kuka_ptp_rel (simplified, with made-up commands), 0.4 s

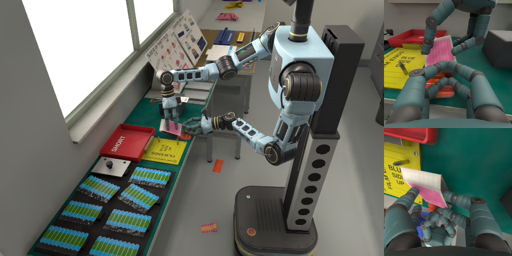R joints 52 1 -36 53 44 -99 117, 543 -51 850, -15 21 -97, 4 -97 -22, 38, tips 21 -59 131, 19 -4 120, -19 -5 121, -19 -62 131. L joints 2 3 -56 89 -70 -53 172, 484 -32 831, 97 -6 -25, -6 -100 0, 0, tips 19 6 130, 19 -7 130, -19 -6 130, -19 7 129. Torso joints 712. Base. Camera 335 1083 1675, 9 -79 -60, -100 -8 -3

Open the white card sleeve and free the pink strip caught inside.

R: PTP_REL {A1 1.33, A2 -0.57, A3 -1.85, A4 -1.30, A5 -0.69, A6 -0.49, A7 -3.43}
R: GRIP(23.9)
